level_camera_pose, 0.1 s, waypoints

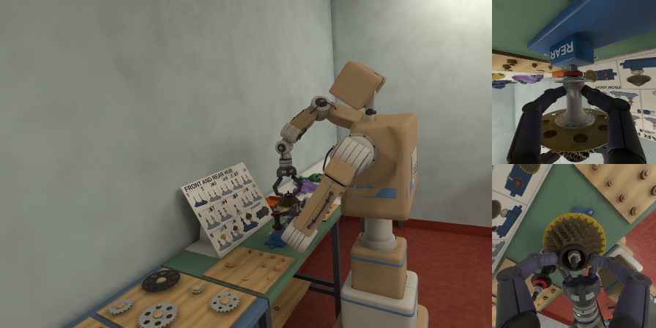R 151 456 1362, 0 100 0, 100 0 7, 47, tips 0 -32 130, 0 31 131. L 152 539 1356, -26 42 87, -96 0 -29, 17, tips 0 17 145, 0 -17 145. Base. Camera 1426, -2 20 98, 99 11 0
R538614590500600500600500507047t500500500i500500500 L538635589474542587404500471017t500500500i500500500 B500500500

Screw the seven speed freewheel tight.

R538614591500600500583500555047 L538635589473542587404500471004t500471484i500543472 B500499499
